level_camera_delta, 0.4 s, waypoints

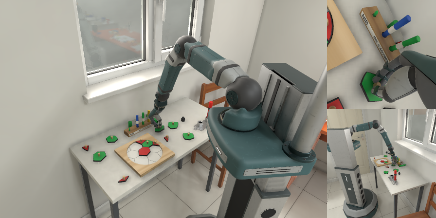R 4 815 1127, 39 92 -8, -77 37 52, 5, tips 15 36 124, 24 55 125, 7 56 125. Base. Camera 859, 2 52 85, 100 -4 0

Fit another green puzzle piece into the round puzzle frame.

R498497495492410474495t500503499i499498499m500498499 B500500500
